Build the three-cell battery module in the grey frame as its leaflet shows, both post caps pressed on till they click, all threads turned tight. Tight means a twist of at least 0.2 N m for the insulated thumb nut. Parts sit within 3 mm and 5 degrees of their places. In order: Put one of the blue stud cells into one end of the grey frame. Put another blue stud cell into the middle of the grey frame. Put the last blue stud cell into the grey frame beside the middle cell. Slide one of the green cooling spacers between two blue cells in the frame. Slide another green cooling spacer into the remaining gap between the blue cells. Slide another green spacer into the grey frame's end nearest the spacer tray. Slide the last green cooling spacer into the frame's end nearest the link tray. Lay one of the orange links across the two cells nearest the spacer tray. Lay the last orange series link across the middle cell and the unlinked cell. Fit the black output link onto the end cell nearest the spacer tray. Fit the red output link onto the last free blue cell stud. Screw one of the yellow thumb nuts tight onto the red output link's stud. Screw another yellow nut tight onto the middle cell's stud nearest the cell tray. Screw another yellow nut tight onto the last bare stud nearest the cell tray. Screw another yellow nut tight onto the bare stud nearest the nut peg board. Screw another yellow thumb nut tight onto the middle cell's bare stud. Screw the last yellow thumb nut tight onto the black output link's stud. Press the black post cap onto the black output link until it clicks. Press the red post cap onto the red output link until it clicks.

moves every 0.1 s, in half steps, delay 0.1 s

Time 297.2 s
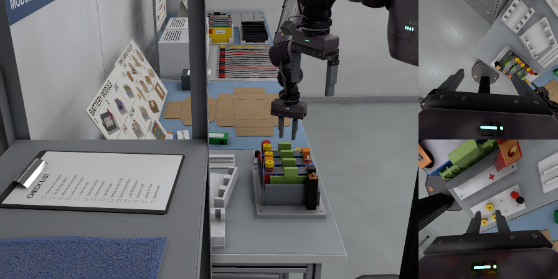C525 R565686642501600500406501533032e579565695 L560601534500600500449500586110e629521506

R505510507
R504500500500498500500
hold
hold
hold
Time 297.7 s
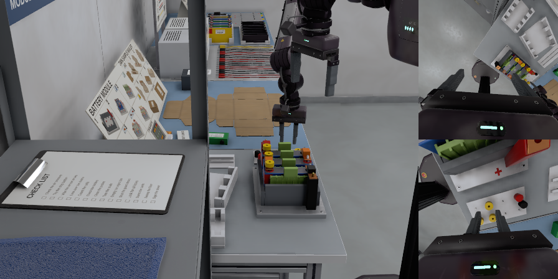C525 R566689644501600500403500524032e579566695 L560601534500600500449500586110e629521506

R500504500
R500510500
R502526500
R504540500
R504546500500500502500
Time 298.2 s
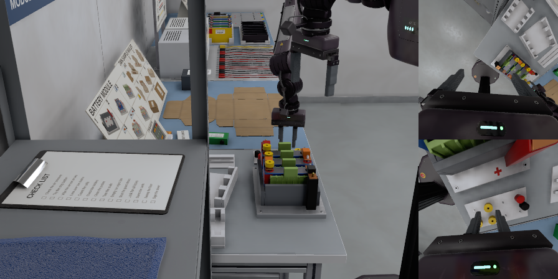C525 R566695644501600500403500524032e576568692 L560601534500600500449500586110e629521506

R504544500
R504530500
R502514498e499516494
hold
hold
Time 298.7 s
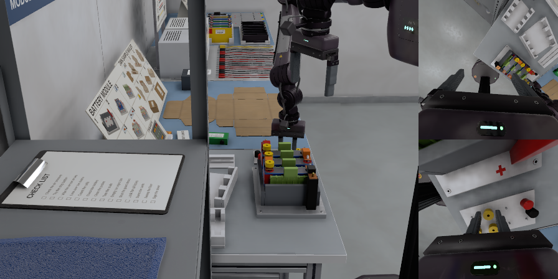C525 R566702644500600500403500524032e574572689 L560601534500600500449500586110e629521506

R502498500
R502498500500500500483
R502500500
hold
hold
hold
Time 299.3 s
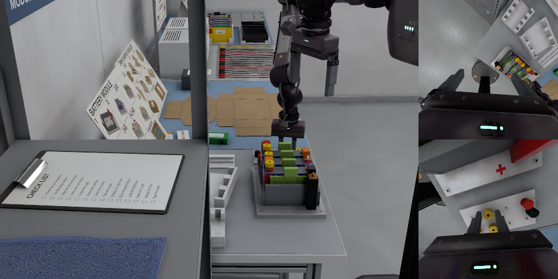C525 R566703644500600500403500524025e574572689 L560601534500600500449500586110e629521506

hold
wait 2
R502494500
R502484498
R502464496500498500500
R505444490500492500500
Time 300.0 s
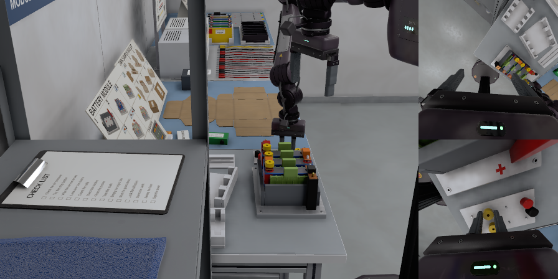C525 R566701644500600500403500524024e574572689 L560601534500600500449500586110e629521506

R506422477500478500500
R510406457500458500500
R515400433500436500500
R518404415500418500500
R519422405502410500500
